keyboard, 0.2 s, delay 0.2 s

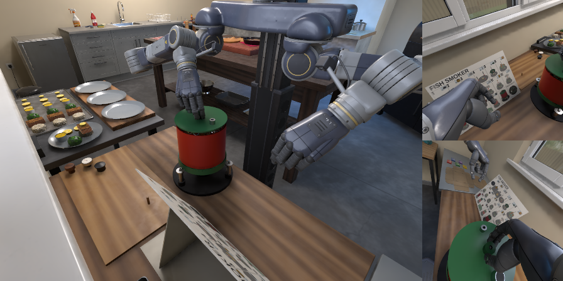R -36 320 628, 17 99 0, 4 -1 -100, 19, tips 15 26 124, 23 61 125, 6 59 124, -10 43 56, -22 42 51. L 156 302 380, -20 93 32, 86 1 51, 7, tips 15 -31 125, 15 -63 126, 7 -43 74, -10 -40 66, -22 -39 60. Base. Camera 582, 0 56 83, 100 0 0

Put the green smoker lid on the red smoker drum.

R> f5 x15
